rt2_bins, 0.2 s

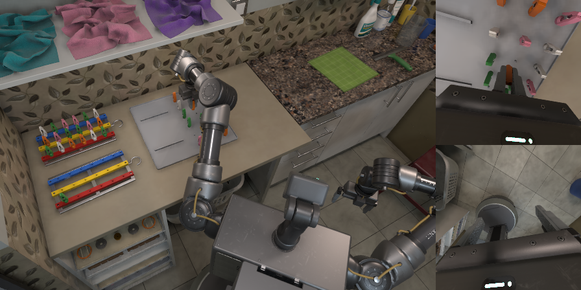R 387 -244 882, 0 0 -100, 0 -100 0, 110. L 586 495 935, 0 0 -100, 75 -66 0, 11. Base. Camera -297 114 1977, 56 16 -81, 34 -94 6

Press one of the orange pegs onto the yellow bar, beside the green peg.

0 128 128 128 128 128 128 0 104 142 142 128 128 145 255 128 128 128
